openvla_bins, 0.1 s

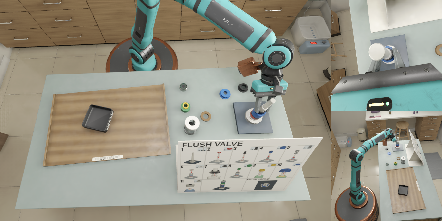R 388 -6 746, 6 81 58, -100 8 0, 32. Base. Camera 1688, -3 -37 -93

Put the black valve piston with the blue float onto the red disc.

128 128 128 127 128 128 129 128 128 128
